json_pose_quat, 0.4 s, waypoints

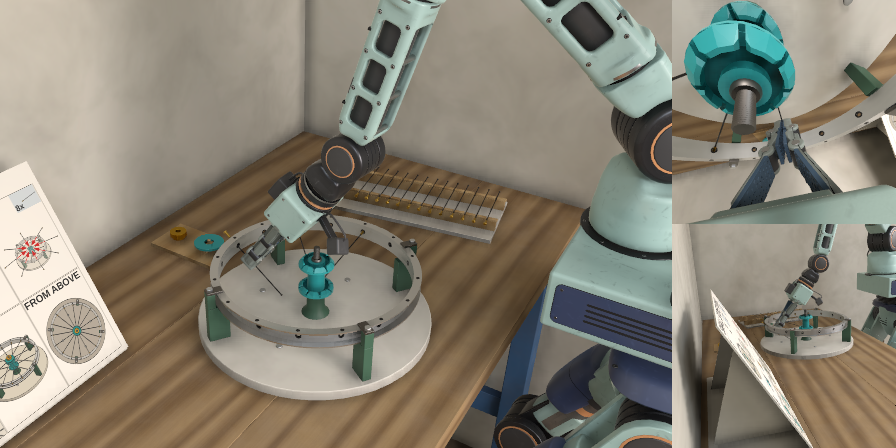R 554 147 76, 60 0 -80, 0 100 0, 0. Base. Camera -59 972 752, 42 -75 -51, -86 -51 3
{"arm": {"position": [0.554, 0.147, 0.076], "rotation": [0.316, 0.000, 0.949, 0.000], "gripper": 0.000}, "base": [0.000, 0.000, 0.000]}

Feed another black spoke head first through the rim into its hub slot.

{"arm": {"position": [0.552, 0.147, 0.083], "rotation": [0.204, 0.001, 0.979, -0.001]}}
